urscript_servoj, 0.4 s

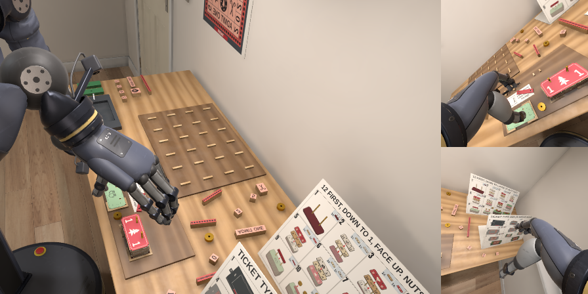R joints 72 44 -49 108 54 -97 47, 572 -213 467, 0 0 -100, 100 0 0, 96, tips 15 -12 123, 21 106 124, 4 106 125, -13 107 122, -28 104 102. L joints 4 15 -50 116 -26 -103 79, 380 105 126, 1 1 -100, -82 -57 -1, 60, tips 15 -9 124, 23 -84 125, 6 -84 125, -10 -40 66, -21 -39 60. Torso joints 850. Base. Camera 730 -554 882, -8 77 -64, 98 18 10
servoj([1.2486, 0.7749, -0.8489, 1.8893, 0.9510, -1.7002, 0.8253]) # right
rq_move(0) # right
set_thumb([0.015, -0.012, 0.123]) # right
set_index([0.021, 0.106, 0.124]) # right
set_middle([0.004, 0.106, 0.125]) # right
set_ring([-0.013, 0.107, 0.122]) # right
set_little([-0.028, 0.104, 0.102]) # right
servoj([0.0658, 0.2691, -0.8721, 2.0316, -0.4479, -1.7959, 1.3795]) # left
rq_move(95) # left
set_thumb([0.015, -0.009, 0.124]) # left
set_index([0.023, -0.084, 0.125]) # left
set_middle([0.006, -0.084, 0.125]) # left
set_ring([-0.010, -0.040, 0.066]) # left
set_little([-0.021, -0.039, 0.060]) # left
set_torso([0.850])
set_base([0.000, 0.000, 0.0000])

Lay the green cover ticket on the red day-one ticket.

servoj([1.2482, 0.7745, -0.8498, 1.8874, 0.9495, -1.6991, 0.8240]) # right
servoj([-0.1081, 0.4405, -0.8389, 2.1134, -0.4564, -1.6624, 1.4662]) # left
rq_move(94) # left
set_index([0.023, -0.085, 0.125]) # left
set_little([-0.021, -0.039, 0.059]) # left
set_base([0.000, 0.000, -0.0001])
